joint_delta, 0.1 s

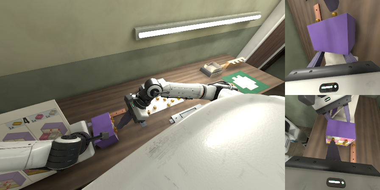R joints 33 51 -52 127 -107 62 156, 355 -53 89, 9 65 -75, 99 -14 0, 0. L joints 101 19 -130 127 -140 66 29, 415 73 56, 52 -8 -85, -84 12 -52, 70. Torso joints 386. Base. Camera 135 -43 551, 54 -36 -76, -55 -84 0

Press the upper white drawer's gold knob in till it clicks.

R505484495496488507510501 B500500500
